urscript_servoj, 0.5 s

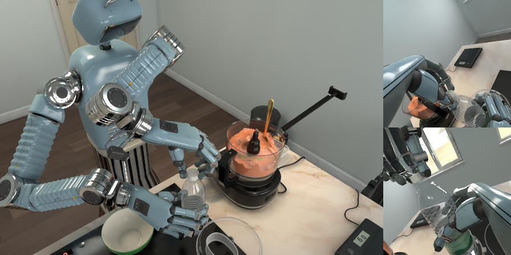R joints 28 46 -19 115 56 -37 72, 563 -54 1116, -1 92 -40, 100 4 5, 58, tips 16 48 128, 25 122 127, 7 123 128, -11 123 122, -28 118 106. L joints 128 8 -102 50 93 -107 113, 564 -60 1231, 0 0 -100, -53 -85 0, 23, tips 16 -71 128, 25 -109 128, 6 -111 127, -11 -106 122, -28 -108 106. Torso joints 450. Camera 932 -358 1712, -62 50 -60, 63 78 0
servoj([0.4864, 0.8108, -0.3306, 2.0018, 0.9745, -0.6408, 1.2531]) # right
rq_move(117) # right
set_thumb([0.016, 0.048, 0.128]) # right
set_index([0.025, 0.122, 0.127]) # right
set_middle([0.007, 0.123, 0.128]) # right
set_ring([-0.011, 0.123, 0.122]) # right
set_little([-0.028, 0.118, 0.106]) # right
servoj([2.2382, 0.1343, -1.7805, 0.8652, 1.6291, -1.8625, 1.9785]) # left
rq_move(201) # left
set_thumb([0.016, -0.071, 0.128]) # left
set_index([0.025, -0.109, 0.128]) # left
set_middle([0.006, -0.111, 0.127]) # left
set_ring([-0.011, -0.106, 0.122]) # left
set_little([-0.028, -0.108, 0.106]) # left
set_torso([0.450])

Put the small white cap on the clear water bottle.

servoj([0.4879, 0.8100, -0.3299, 2.0045, 0.9711, -0.6441, 1.2566]) # right
rq_move(152) # right
set_thumb([0.016, 0.059, 0.128]) # right
set_index([0.024, 0.111, 0.126]) # right
set_middle([0.007, 0.116, 0.127]) # right
set_ring([-0.011, 0.121, 0.122]) # right
servoj([2.2478, 0.2384, -1.7682, 1.0888, 1.5966, -1.7617, 1.9936]) # left
rq_move(238) # left
set_thumb([0.016, -0.077, 0.127]) # left
set_index([0.025, -0.107, 0.127]) # left
set_middle([0.006, -0.108, 0.127]) # left
